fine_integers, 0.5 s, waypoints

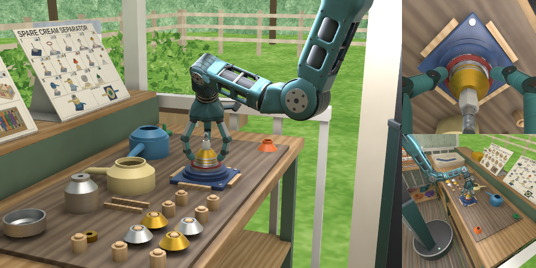R 334 -321 86, 1 0 -100, 20 98 1, 69, tips 0 -43 153, 37 21 153, -37 22 153. Base. Camera 546 991 491, -14 -96 -26, -99 15 0
33376,-32055,8643,3172,31174,74,6909,0,-4253,15258,3703,2138,15281,-3745,2162,15284,0,0,0

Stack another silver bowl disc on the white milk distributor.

33742,-31618,13756,3171,31173,72,7034,0,-4291,15258,3810,2153,15283,-3809,2211,15288,-1,0,0
